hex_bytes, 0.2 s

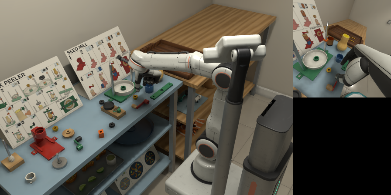R -57 872 1289, -22 96 15, 52 -1 85, 24, tips 22 35 177, 22 98 178, 9 62 105, -14 57 94, -30 56 85. Base. Camera 985, -2 59 80, 100 4 0

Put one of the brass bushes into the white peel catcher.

7D08389837B884F92DD21800800800800800800800800800800800800800800800800800800
